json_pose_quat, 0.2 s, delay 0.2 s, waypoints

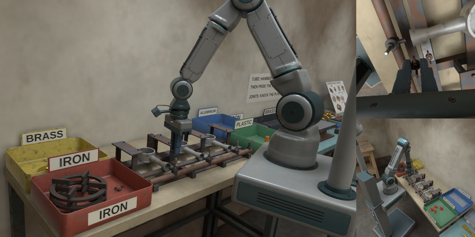R 438 57 78, 1 -1 -100, 87 -49 1, 13. Base. Camera -30 960 470, 44 -86 -26, -87 -48 9
{"arm": {"position": [0.438, 0.057, 0.078], "rotation": [0.005, 0.863, 0.506, 0.000], "gripper": 0.013}, "base": [0.000, 0.000, 0.000]}

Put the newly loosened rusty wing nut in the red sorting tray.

{"arm": {"position": [0.459, 0.158, 0.080], "rotation": [0.004, 0.906, 0.424, 0.004], "gripper": 0.000}, "base": [0.000, 0.000, -0.001]}
